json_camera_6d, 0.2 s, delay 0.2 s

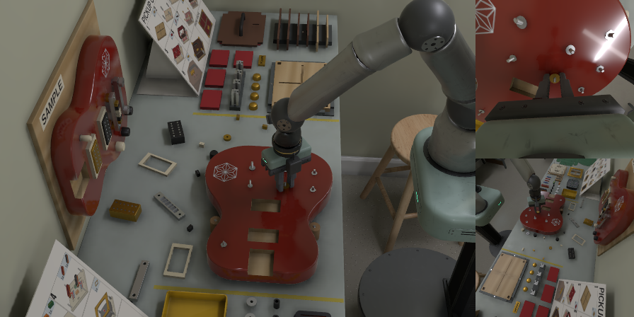R 116 62 1544, 2 71 70, 90 -33 30, 19. Base. Camera 1207, -2 -71 -70
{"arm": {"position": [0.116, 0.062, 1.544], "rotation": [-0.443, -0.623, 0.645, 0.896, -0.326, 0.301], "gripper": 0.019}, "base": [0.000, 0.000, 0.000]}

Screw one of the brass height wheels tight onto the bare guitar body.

{"arm": {"position": [0.116, 0.062, 1.544], "rotation": [0.417, -0.647, 0.638, 0.909, 0.282, -0.308], "gripper": 0.000}, "base": [0.000, 0.000, 0.000]}
